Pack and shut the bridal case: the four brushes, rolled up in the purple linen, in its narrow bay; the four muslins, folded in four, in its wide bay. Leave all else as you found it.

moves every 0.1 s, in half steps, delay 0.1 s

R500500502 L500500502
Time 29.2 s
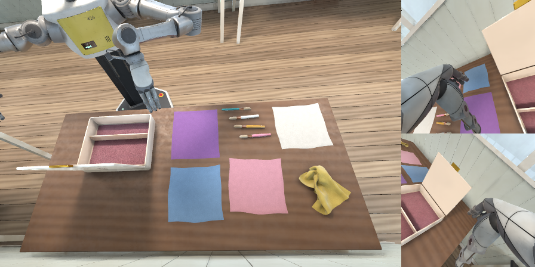C564 R287651361500600500537500407104t509490633i525612635m507613635r489613631e205639414 L431667374500600500462500593104t509510633i525388635m506387635r489387631e474648464

B500502499
B500508497
L501502504 B501515495
B501523492
R505500505 B501530489
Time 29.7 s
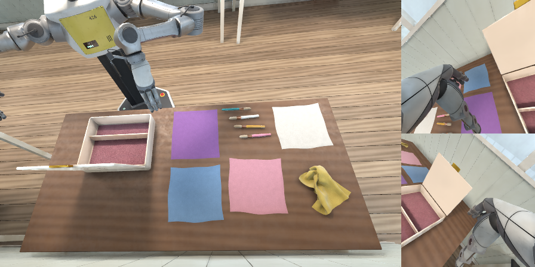C564 R290651363500600500536500407104t509490633i525612635m507613635r489613631e210639418 L434667375500600500464500593104t509510633i525388635m506387635r489387631e479648464

B501537486
B502543484
B502549482
B502555480
B503559478
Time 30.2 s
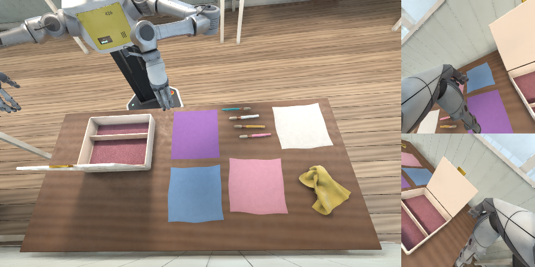C564 R304651374500600500530500405104t509490633i525612635m507613635r489613631e227639434 L449667376500600500470500595104t509510633i525388635m506387635r489387631e499648462

B503563477
B503566476
B504568475
B504570474
B503571474
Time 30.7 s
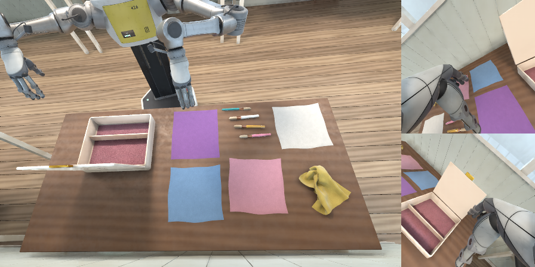C564 R326651389500600500521500402104t509490633i525612635m507613635r489613631e255639455 L471667377500600500479500598104t509510633i525388635m506387635r489387631e529648457

B503570474
B503569475
B503567476
B503565476
B503561477
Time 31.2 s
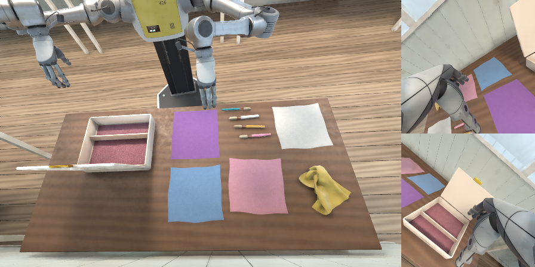C564 R351651401500600500511500401104t509490633i525612635m507613635r489613631e286639474 L493667376500600500488500599104t509510633i525388635m506387635r489387631e558648450

B503557479
B503552481
B502547483
B501540486
B501533488
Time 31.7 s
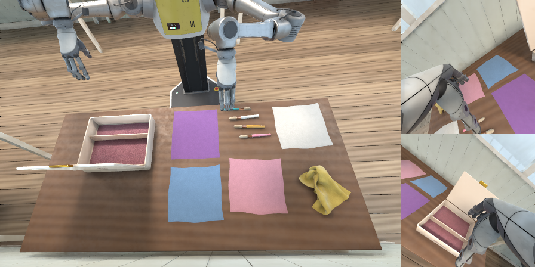C564 R369651408500600500504500400104t509490633i525612635m507613635r489613631e310639486 L510668373500600500495500600104t509510633i525388635m506387635r489387631e580648443

B501527490
B501520493
B501512496
hold
hold
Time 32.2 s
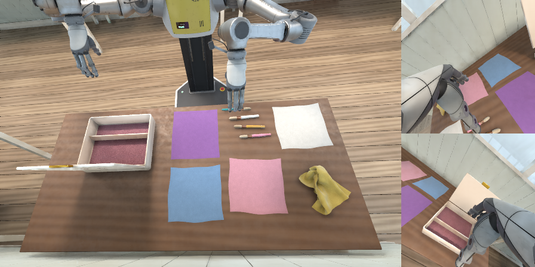C564 R376651410500600500502500400104t509490633i525612635m507613635r489613631e318639489 L515668372500600500498500600104t509510633i525388635m506387635r489387631e587648440

hold
hold
hold
L503504505
L501510508t500498501i500502501m500502500r500502500
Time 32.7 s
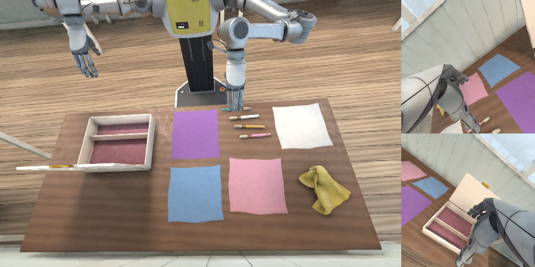C564 R375651410500600500502500400104t509490633i525612635m507613635r489613631e318639489 L515668372500600500498500600104t509510633i525388635m506387635r489387631e587649440

L502518512t500496501m500501500
L506526517t500490502i500506501m500503500r500504500
L509534523t500498500i500501500r500502500
L510542528t500498500i500498499m500501500r500504500
L510544528500502500500t500488501i500501500m500504500r500504500
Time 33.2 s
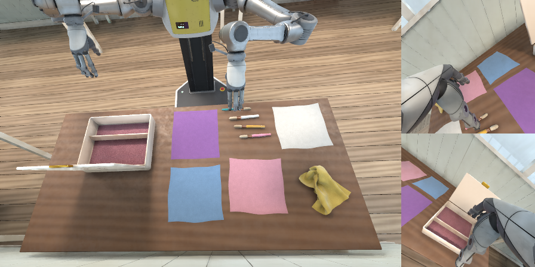C564 R375651410500600500502500400104t509490633i525612635m507613635r489613631e318639489 L516675377500600500498500600095t510504634i525396637m506390635r489391631e591653443

L510546530t500500499i500495498m500503500r500503500
L508546529t500499499i500496498m500505500r500504500
L508546529t500502499i501495498m500505500r500505500
L510544528t500498500i501500498m500505500r500505500
L510546528t501496500i501502498m500505500r500505500
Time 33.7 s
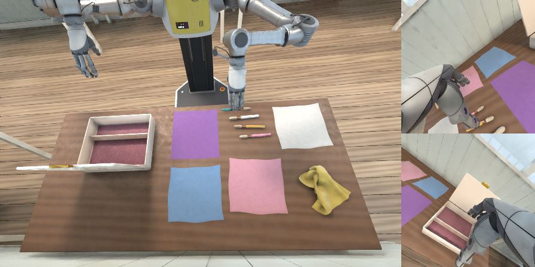C564 R375651410500600500502500400104t509490633i525612635m507613635r489613631e318639489 L519688384500600500498500600087t510500634i525397638m506397635r489398631e596660449

L510546530m500505500r500504500
L510546530500502500500t501497500i500504499m500505500r500504500
L510546530t501496500m500505500r500504500
L510546530t501496500i500504500m500505500r500504500
L508546527t501496500i500504500m500504500r500504500e515518522
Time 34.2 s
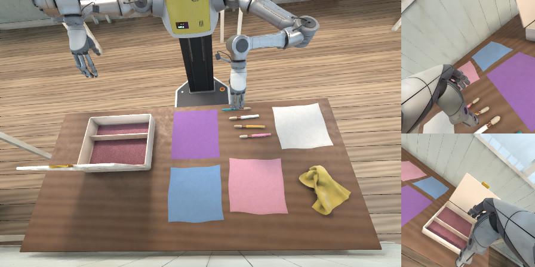C564 R375651410500600500502500400104t509490633i525612635m507613635r489613631e318639489 L521700392500600500499500600074t511494634i525403636m506405635r489405631e601667455

L508546527t501496500i500504500m500505500r500504500
L510546530t501496500i500504500m500504500r500504500
L510546530t501496500i500504500m500505500r500505500
L510546530t501496500i500505500m500504500r500504500
L508546529500502500500t501496500i500505500m500504500r500505500
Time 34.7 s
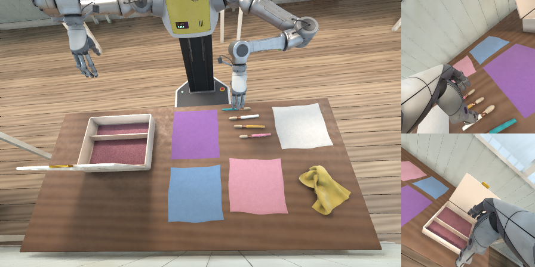C564 R375651410500600500502500400104t509490633i525612635m507613635r489613631e318639489 L523711398500600500499500600063t512489634i525408636m506411635r489411631e604672461

L508548527t501496500i500505500m500504500r500504500
L510548530t501496500i500505500m500505500r500505500
L510546530t501496500i500505500r500504500
L510546528t501496500i500505500m500504500r500504500
L508546527t501496500i500505500m500504500r500504500
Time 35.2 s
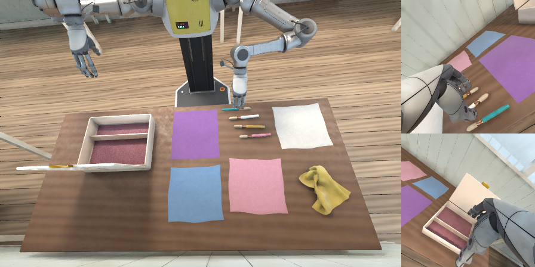C564 R375651410500600500502500400104t509490633i525612635m507613635r489613631e318639489 L526724406500600500500500600050t513483634i525416636m506418635r489417631e607679468

L508542527500502500500t501496500i500505500m500504500r500504500
L507536523t501496500i500504500e509510521
L507530519t501496500m500502500r500502500
L504522513i500503500
L503514508t500491498i499507498m500504499
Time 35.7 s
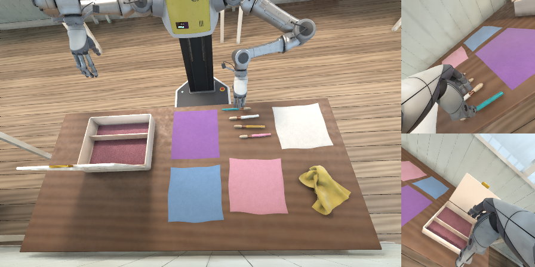C564 R375651410500600500502500400104t509490633i525612635m507613635r489613631e318639489 L528734412500600500501500600038t514476634i525423636m506423635r489422631e609684475

Lt500499500i500500499m500501500
Li500498500
hold
Lm500499500
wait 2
L499502504
hold
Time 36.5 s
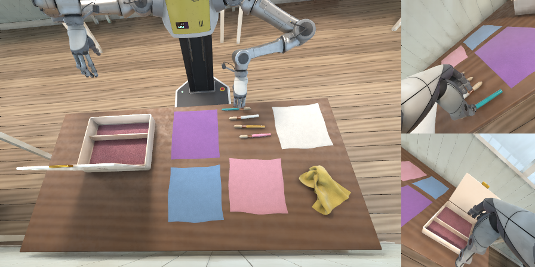C564 R375651410500600500502500400104t509490633i525612635m507613635r489613631e318639489 L528735412500600500501500600036t514475634i525423635m506423635r489422631e609684476

hold
hold
L502508502
L502516502i500499500
L502528502i500501500
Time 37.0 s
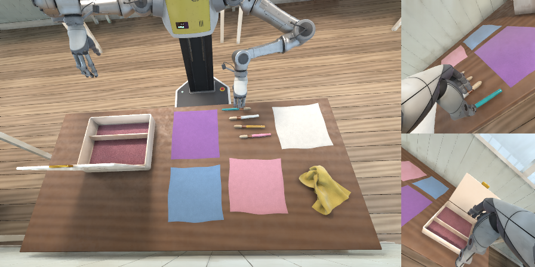C564 R375651410500600500502500400104t509490633i525612635m507613635r489613631e318639489 L528736412500600500501500600036t514475634i525423635m506423635r489422631e609685476

L502536502r500501500
L502538500t500496500i500502500m500501500
L500540500t500499500i500501500
L500540502t500497500i500501500
L502538502t500502500i500499500
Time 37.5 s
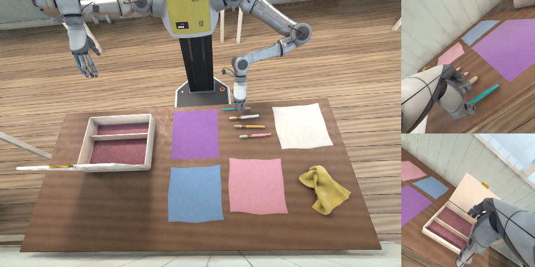C564 R375651410500600500502500400104t509490633i525612635m507613635r489613631e318639489 L528747412500600500501500600033t515473634i525425635m506424635r489423631e608692479

L502530502
L502520502500500502500i500499500
L502510502
hold
hold
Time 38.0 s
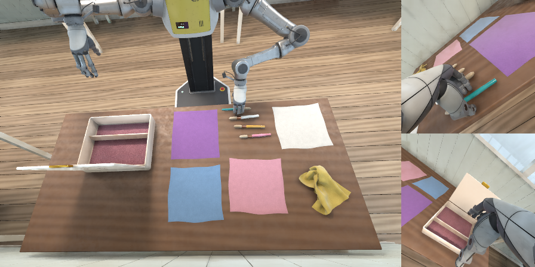C564 R375651410500600500502500400104t509490633i525612635m507613635r489613631e318639489 L529751412500600500501500600035t514475634i525424635m506424635r489423631e607694480

Lt500497500i500503500m500503500r500503500
L500502500t501496500i500504500m500504500r500505500
Li500504500m500504500
Lt501497500i500504500m500504500r500505500
Lt500497500i500504500m500504500r500505500
Li500504500m500504500r500505500
Lt500497500i500504500m500505500r500505500
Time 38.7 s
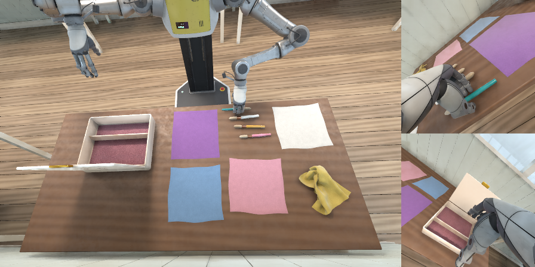C564 R375651410500600500502500400104t509490633i525612635m507613635r489613631e318639489 L529751412499600500501500600023t515470634i525430635m506431635r489431631e607694480

Lt500497500i500504500m500505500r500505500
Lt501497500i500504500m500505500r500505500
Lt501497500i500504500m500505500r500505500
Lt501496500i500505500m500505500r500505500
Li500505500m500505500r500505500
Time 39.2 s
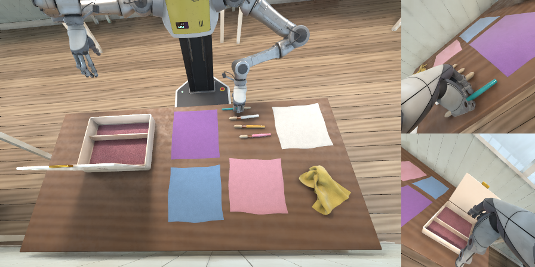C564 R375651410500600500502500400104t509490633i525612635m507613635r489613631e318639489 L529751412499600500501500600014t516466634i525436635m506437635r489438631e607694480

Lt500501500i500505500m501500500r500505500
Lt500497499i500501499m500501499r500501500
Lt501492498i499502499m500501499r500501500
Lt501487496i499503498m500503498r500501499
Lt501488497i499505498m500503499
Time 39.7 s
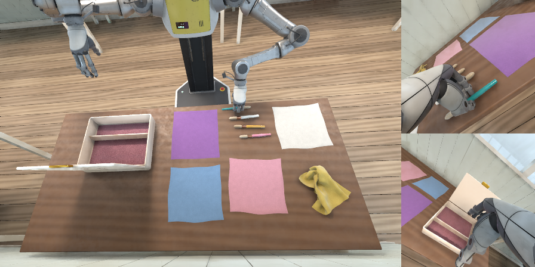C564 R375651410500600500502500400104t509490633i525612635m507613635r489613631e318639489 L529751412500600500501500600010t516465634i525439635m506440635r489442632e607694480

Lt501489497i499506498m500504499r500502499
Lt501489497
Lt501489497
Lt501489497
L500500502t501489497
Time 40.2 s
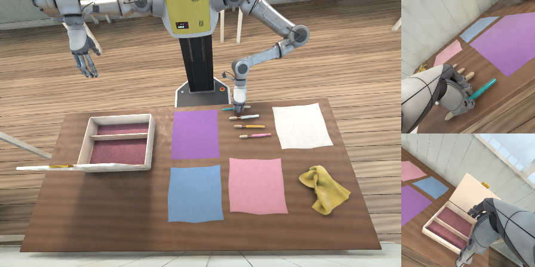C564 R375651410500600500502500400104t509490633i525612635m507613635r489613631e318639489 L529751412500600500501500600008t516464634i524439635m507440635r489442631e607694480

L500492502t501489497
L498480502t500490497e502484488
L496468499t500491497i500506498m500504498
L488458496t499498500i500502500m500501500
L471452492500500498500t499498500
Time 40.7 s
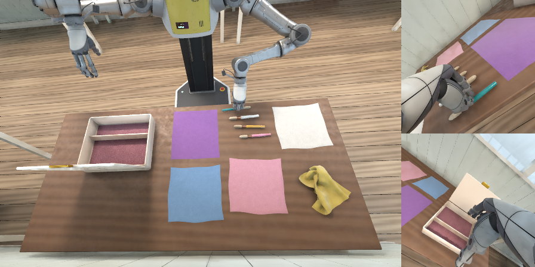C564 R375651410500600500502500400104t509490633i525612635m507613635r489613631e318639489 L527744412499600500501500600000t518456632i524443634m507444634r489444631e607691477

L455462490500502498500t499505502i501499501m500500501r500501500
L465482493t500501502i501502501m500502501
hold
Lt500498501
Lt501496501
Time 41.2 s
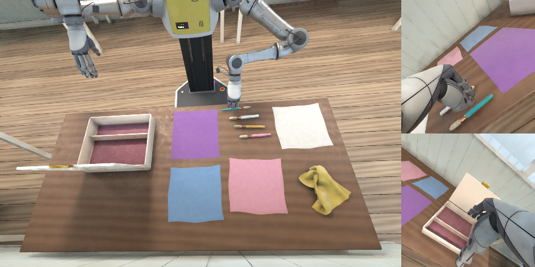C564 R375651410500600500502500400104t509490633i525612635m507613635r489613631e318639489 L521739410500600500502500600000t517457634i525445636m507445635r489445631e603692471

Lt500500501i500496501m500501499
Lt498514503i501482504m499508489r500505496
Lt495527502i497464503m499514469r500517477
Lt493543499i494457499m500508454r500517455
L500500502t494536497i491464495m501500462r500507452
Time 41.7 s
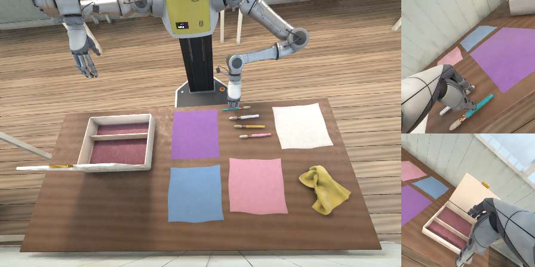C564 R375651410500600500502500400104t509490633i525612635m507613635r489613631e318639489 L521739410500600500502500600020t514475638i525419640m505458613r489458616e603692471

Lt496527496r500495466
Lt498514497i496485496
Lm500498496r500497495
Lt500502500i499495499m500498496r500499498
hold
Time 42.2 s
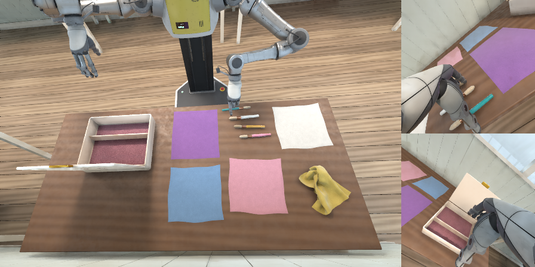C564 R375651410500600500502500400104t509490633i525612635m507613635r489613631e318639489 L521739410500600500502500600072t509510633i516389635m506453581r489457572e603692471

L502502502i500501500
Lt500499500
L504504503i500503501
L506504503500498500500t501496500i500503501
L506506503t500495502i500508502m500500499
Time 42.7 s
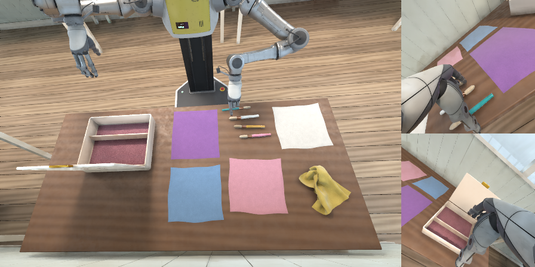C564 R375651410500600500502500400104t509490633i525612635m507613635r489613631e318639489 L521739410500600500501500600069t509507633i516392635m506453580r489456571e604692471

L505506505500498500500t500499500i500501500m501500500
L507506505500498500500t500497500i500503500
L507506505500498500500i500502499m500500501
L505506505500498500500t501494500
L506506503500498500500t501494499i500504500
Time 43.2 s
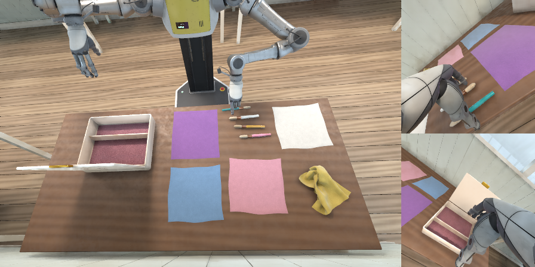C564 R375651410500600500502500400104t509490633i525612635m507613635r489613631e318639489 L523741411500600500499500600060t510502634i516398635m507453580r489456571e604692473

L508506503500498500500t501497500i500505500
L508506503498498500500t501498500i500505500
L505504505498498500500t501496500i500504500
L505506505500498500500t501497500i500505498
L505506505t501497500i500505497
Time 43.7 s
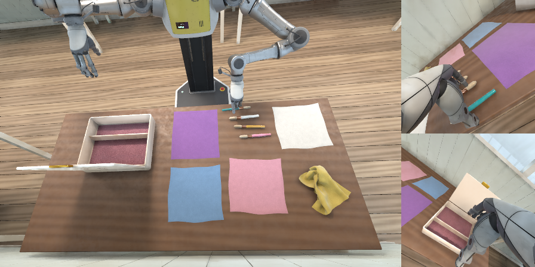C564 R375651410500600500502500400104t509490633i525612635m507613635r489613631e318639489 L525742411500600500497500600050t511495634i516405635m507453581r489456571e605693474

L506506503500498500500t501497498i500505495
L506506503t501496498i500504496
L505506505500498500500t502494495i500505495
L507506505500498500500t502494494i500504495
L507506505500498500500i500504495
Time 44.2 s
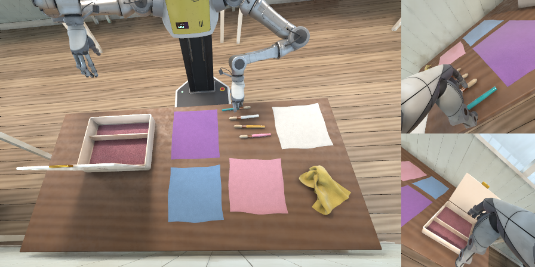C564 R375651410500600500502500400104t509490633i525612635m507613635r489613631e318639489 L526743412500600500496500600038t513488629i517414627m507453581r489456571e606693476

L506506503500498500500t501496495i500504496
L506506503500498500500t501496496i500505498
L505506505500498500500t501496496i500504499
L507506505500498500500t501494498i500504500
L507506505500498500500t501497499i501504500
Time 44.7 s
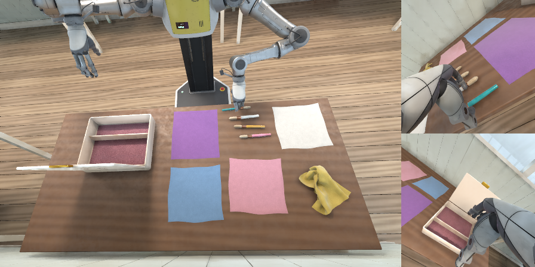C564 R375651410500600500502500400104t509490633i525612635m507613635r489613631e318639489 L528745413500600500494500600029t514481623i517420624m507453581r489456571e606693477

L506506503500498500500t501495500i501505500
L506504503500498500500t501493500i500505500
L506504503t500502500i500501500
L504504503t500498499i501506499m500500498r500500499
L504504503t500498500i500502500m500500499r501500500
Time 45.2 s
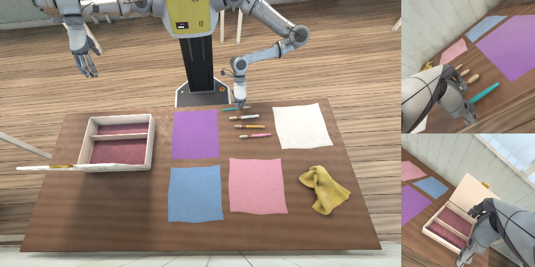C564 R375651410500600500502500400104t509490633i525612635m507613635r489613631e318639489 L529746413500600500493500600022t515478622i518426624m507453580r489456571e607693479

L502502502500498500500t501495500i500502500m500500501
Lt501495500m500500501r500500501
Lt500499499i500502499
L502502502t500499500i500501500
Lt500499500
Lt500496499i500503499m500500499r500500499
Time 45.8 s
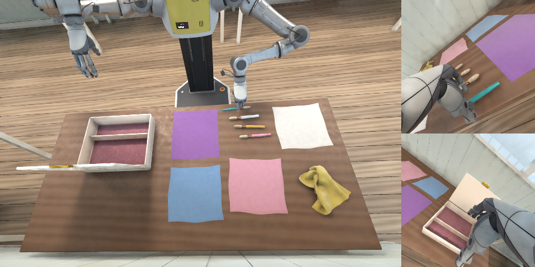C564 R375651410500600500502500400104t509490633i525612635m507613635r489613631e318639489 L529746413500600500492500600016t516472622i518428623m507453580r489456572e607693479

Lt500493499i501506498m500500496r500500497
L500502502t500499500i500499500m500500501r500501500
L500510502m500500502r500500501
L500520500i499497501
L500528498
